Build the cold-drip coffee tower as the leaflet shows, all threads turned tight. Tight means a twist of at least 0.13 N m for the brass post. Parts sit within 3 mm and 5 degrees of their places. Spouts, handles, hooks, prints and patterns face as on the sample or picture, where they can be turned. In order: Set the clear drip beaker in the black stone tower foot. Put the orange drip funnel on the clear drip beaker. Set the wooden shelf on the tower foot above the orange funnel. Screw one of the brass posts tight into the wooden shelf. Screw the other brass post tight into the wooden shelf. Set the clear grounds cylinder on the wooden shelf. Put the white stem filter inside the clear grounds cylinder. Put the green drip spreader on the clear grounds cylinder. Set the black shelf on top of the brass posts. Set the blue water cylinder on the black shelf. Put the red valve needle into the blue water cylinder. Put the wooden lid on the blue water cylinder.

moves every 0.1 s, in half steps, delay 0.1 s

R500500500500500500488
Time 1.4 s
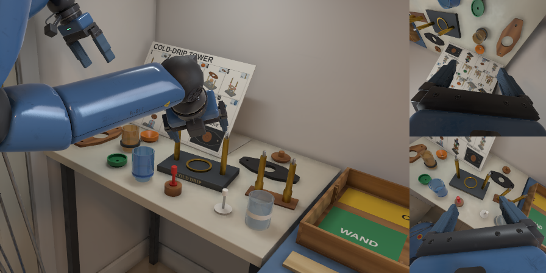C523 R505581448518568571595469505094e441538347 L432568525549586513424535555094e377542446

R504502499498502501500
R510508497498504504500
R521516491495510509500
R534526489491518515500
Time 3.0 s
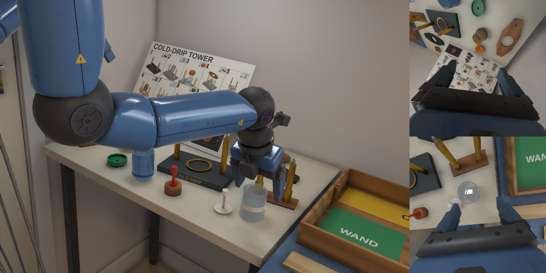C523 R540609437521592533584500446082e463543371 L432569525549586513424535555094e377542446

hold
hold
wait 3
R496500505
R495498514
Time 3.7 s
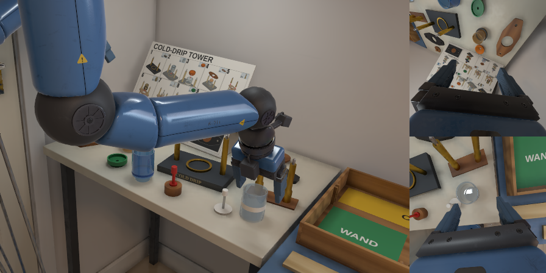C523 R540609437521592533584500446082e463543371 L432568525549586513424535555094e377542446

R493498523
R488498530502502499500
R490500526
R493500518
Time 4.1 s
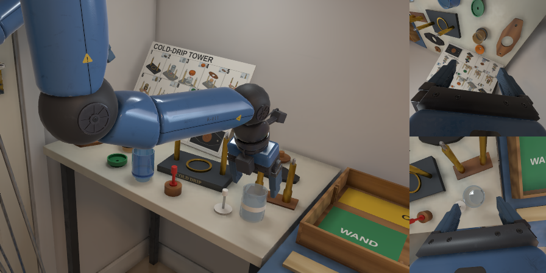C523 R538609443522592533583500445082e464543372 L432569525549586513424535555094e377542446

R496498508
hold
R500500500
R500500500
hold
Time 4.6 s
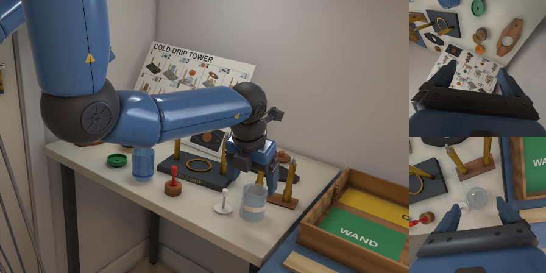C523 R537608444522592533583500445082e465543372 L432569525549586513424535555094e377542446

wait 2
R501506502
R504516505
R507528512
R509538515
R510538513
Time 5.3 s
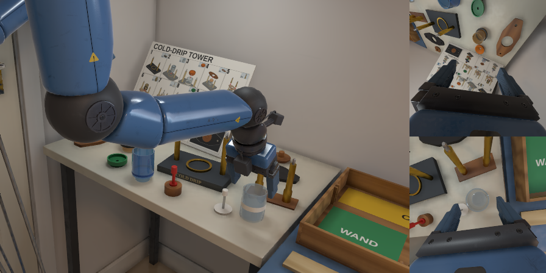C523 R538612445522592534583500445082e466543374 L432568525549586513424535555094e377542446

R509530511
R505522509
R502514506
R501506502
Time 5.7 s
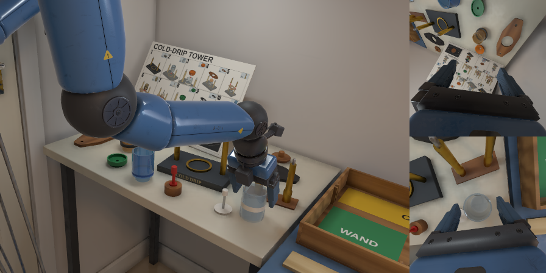C523 R540620448522592533583500445082e470543377 L432569525549586513424535555094e377542446

hold
R500500500
R500500500500500500460
R500500500500500500460
R500500500500500500460
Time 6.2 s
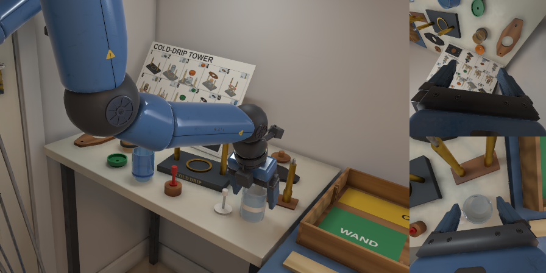C523 R540620448522592533583500445077e470543378 L432569525549586513424535555094e377542446

R500500500500500500460
R500498500500500500460
R499498498500500500490
R499498498500500500490
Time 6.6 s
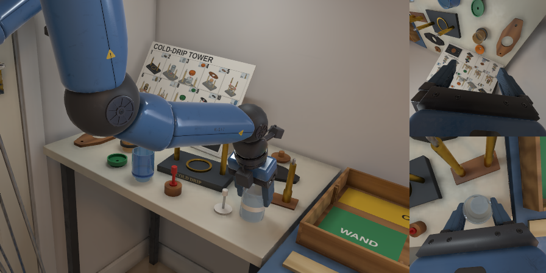C523 R540620448522592533583500445057e470543378 L432569525549586513424535555094e377542446

R500500500500500500490
hold
hold
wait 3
R500490500
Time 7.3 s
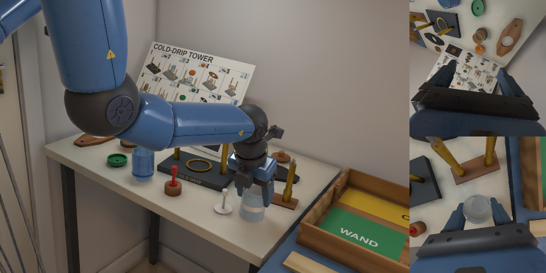C523 R540620448522592533583500445057e470543378 L432568525549586513424535555094e377542446

R499476498
R499458498500498500500
R500440500
R496420501500496500500
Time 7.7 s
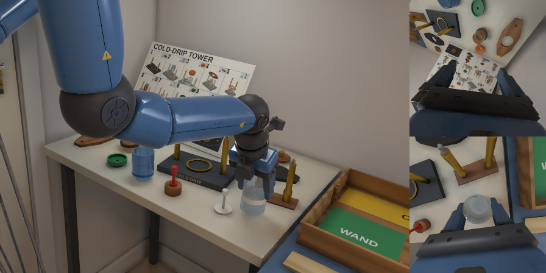C523 R540612448522592534584500446057e469543376 L432569525549586513424535555094e377542446

R487412503500494500500
R466428506498492501500
R442452510498488501500
R418478515500484500500
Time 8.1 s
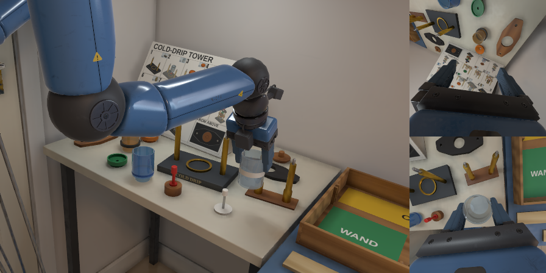C523 R533596449519592534587500451057e465543373 L432569525549586513424535555094e377542446

R406500525500482500500
R410512544500482500500
R423514564501482502500
R448512583501484502500
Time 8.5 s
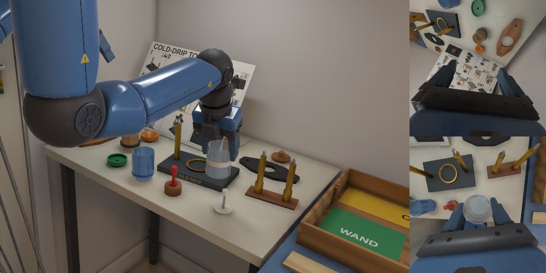C523 R514598458515592536593499463057e461543370 L432568525549586513424535555094e377542446

R472510598501486502500
R483508606501488502500
R488510605500488500500
R491512600500488500500
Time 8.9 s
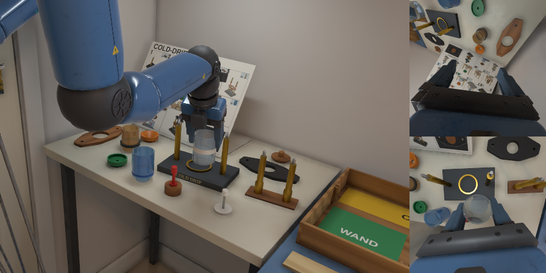C523 R509600478511592538596500471057e467542381 L432569525549586513424535555094e377542446

R493518589501488502500
R493534563503490500500
R495546536502492499500
R498540514
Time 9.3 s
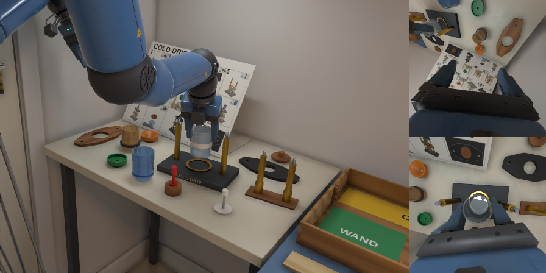C523 R507607495508592539598500480057e473537399 L432569525549586513424535555094e377542446

R501526502500498500500
R502512499
hold
hold
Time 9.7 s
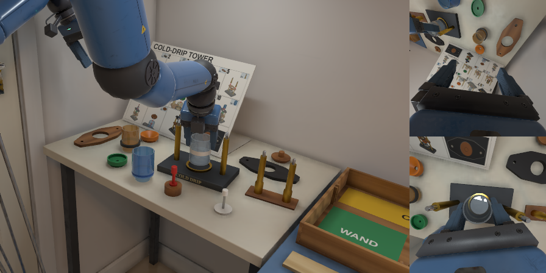C523 R507611495508592539598500481057e474537401 L432568525549586513424535555094e377542446

hold
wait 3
R500506500
R498512501
R498514501
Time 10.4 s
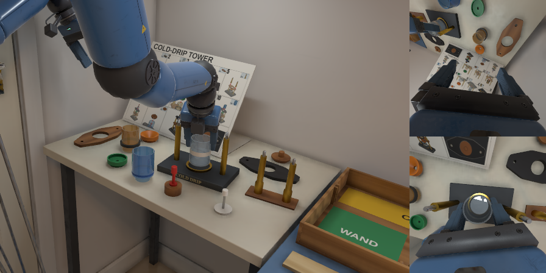C523 R507612495508592539598500481057e474537401 L432568525549586513424535555094e377542446

R500512500
R500510500
R500510500
hold
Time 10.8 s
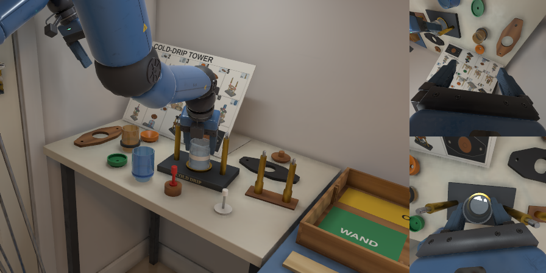C523 R507615496508592539598500481057e474536402 L432568525549586513424535555094e377542446

hold
hold
R500502500500498500511
hold
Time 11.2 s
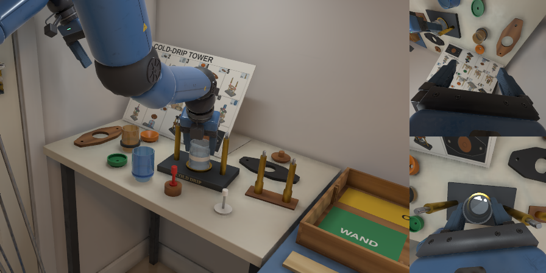C523 R507615495507592539598500482057e474536402 L432568525549586513424535555094e377542446

R500502500500500500500
hold
hold
hold
hold
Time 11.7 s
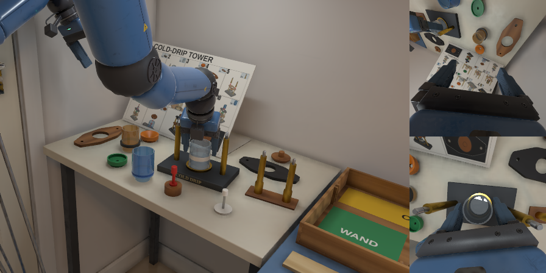C523 R507616496507592539598500482068e474536402 L432568525549586513424535555094e377542446

hold
R499490496 L503508500501498502488
R497478490 L506518501504496505500
R497460482 L510536500506494508500
R498444474500498500500 L516554501509492511500
R497430467495490496500 L521572501514488515500
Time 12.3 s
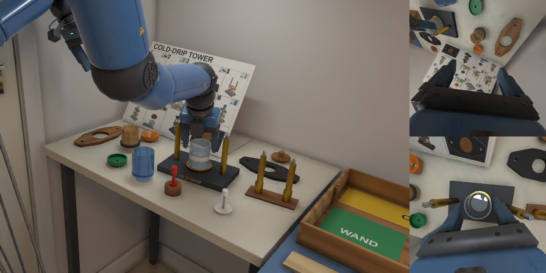C523 R507609493508592539598500482068e472539396 L434575525544588518420529553086e377542443

R499428460490480493476 L527586502517486519500
R513442457485468491500 L527592502517484519500
R527462454479456489500 L525590503516484518500
R541472451476446488500 L522576503515488516500
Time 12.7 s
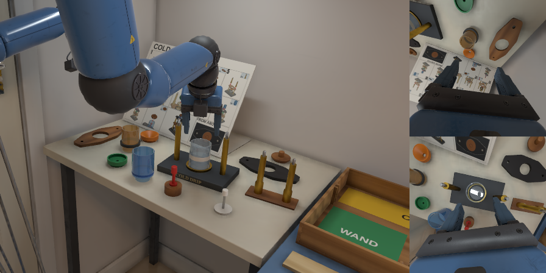C523 R508595484506594533600493500053e472540392 L439594526529590532412512546082e379542440

R547474446474440490500 L520560503514490512500
R547474443473438491500 L514542502510492507500
R547474443474438492500 L507524500506496505500
R544476446476442496500 L503508500
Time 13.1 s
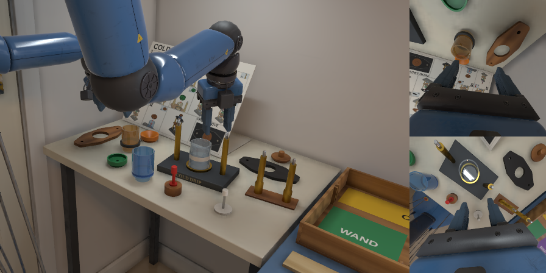C523 R518590472503599516589490545044e476539394 L443606526519589542409501541082e381542441

R539480452479448499500
R530490464483458501500 L500500500
R522504473486470501500
R513514485493484500500
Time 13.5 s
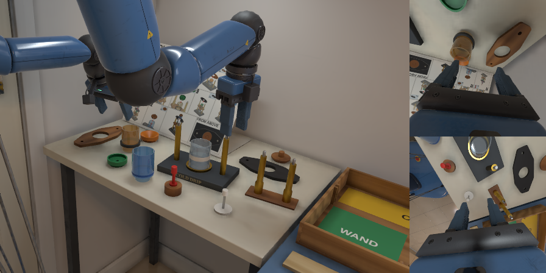C523 R526587463500600502567498574044e480537396 L443606526519589542409500541082e382542441

R504518495497494500500
R499514498
hold
R500500500
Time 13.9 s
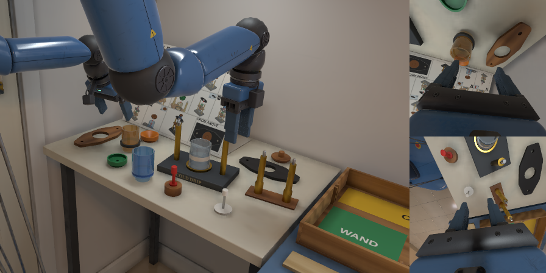C523 R527590461500600500563500578044e480537397 L443606526519589542409500541082e381542441

hold
hold
B504499499
B512497498
B520494496
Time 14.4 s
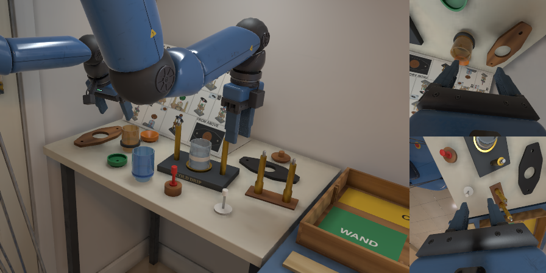C523 R528589461500600500563500577044e481537397 L444606527519589542409500541082e382542442

B525492495
B528492494
B529492494
B527492494
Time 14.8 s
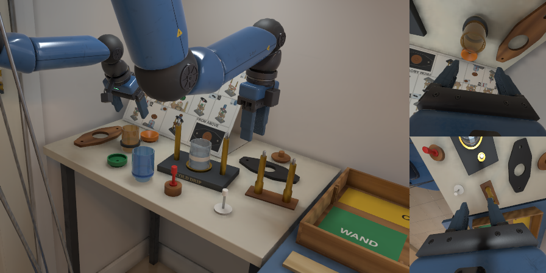C523 R540590469500600500565500576044e492537404 L458607535519589542410500543082e394542451

B522493495
B516496496
B508498498
hold
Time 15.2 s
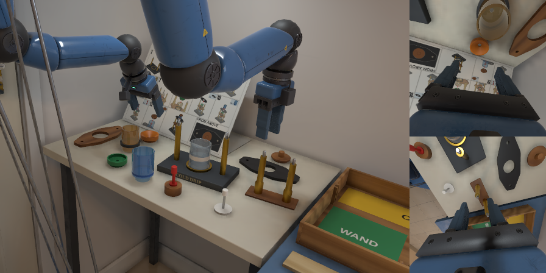C523 R547590472500600500566500575044e498537409 L466607540520589541410500544082e401542456

hold
L497496497
hold
hold
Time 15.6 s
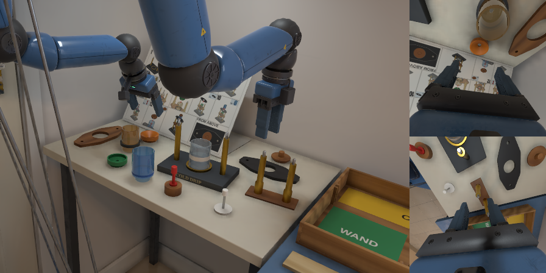C523 R546589471500600500566500576044e498537408 L464606539520589542410500544082e400542456

hold
hold
hold
hold
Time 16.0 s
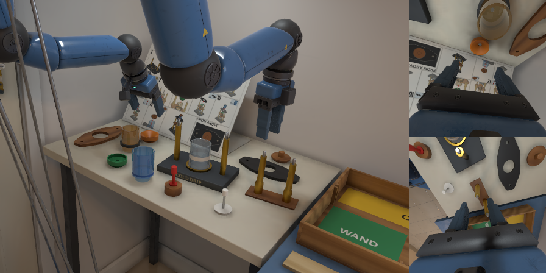C523 R547590472500600500566500575044e498537408 L465606539520589541410500544082e400542456

L499500498
L500506500498500501500
L501516502
L500532503496500501500
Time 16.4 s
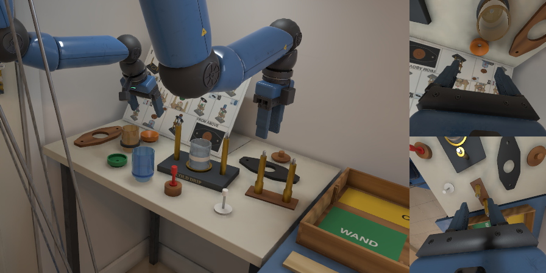C523 R546590472500600500566500576044e498537408 L465608539520589541410500544082e401542457

L498546501494500502500
L499550498
L499548498
L499536498
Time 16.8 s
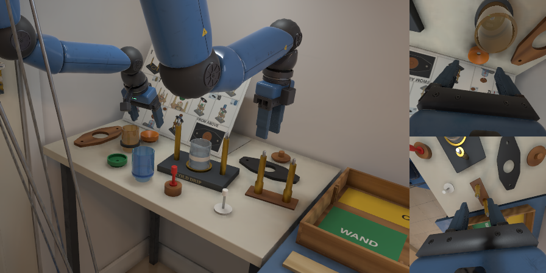C523 R546590472500600500566500576044e498537408 L465617540519590539410500544082e403541459

L499520498
L500508500
hold
hold
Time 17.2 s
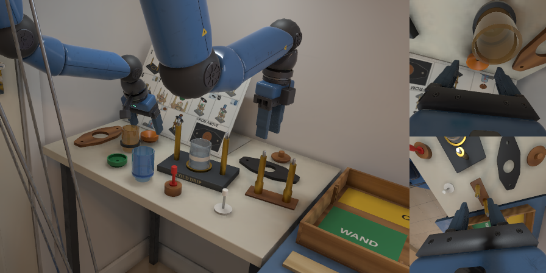C523 R546590472500600500566500576044e498537408 L465621540519590539410500544082e404541461

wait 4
L503508503498500501500
L504520507
L505528512
L506534513
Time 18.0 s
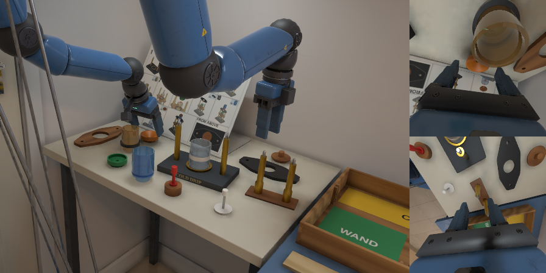C523 R546590472500600500566500576044e498537408 L466625541518591538410500544082e407539464

L506528513
L505518509
hold
hold
